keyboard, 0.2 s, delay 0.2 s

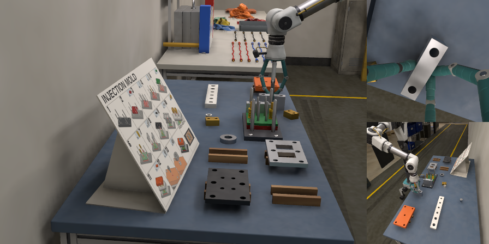R 347 484 1698, 0 100 0, 22 0 98, 17, tips 0 -25 199, 7 7 196, -4 7 197. Base. Camera 532, 0 33 94, 100 -1 0

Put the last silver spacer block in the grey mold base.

> a7 r31 s29 q1 x15 thumb 0 1 -1 index 1 0 0 middle -2 -1 0
